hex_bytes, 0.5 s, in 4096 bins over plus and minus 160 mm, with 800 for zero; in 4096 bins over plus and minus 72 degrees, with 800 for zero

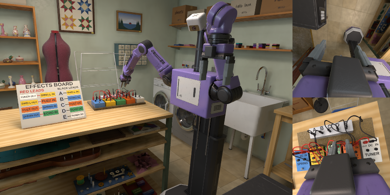R -209 377 1806, -29 81 52, 87 0 49, 28. L 246 109 686, 0 100 0, -52 0 86, 94. Base. Camera 1413, 1 26 97, 100 -3 0

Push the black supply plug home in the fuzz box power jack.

7FB7D37F17FE7F0801AB5800800800800800800000800800800
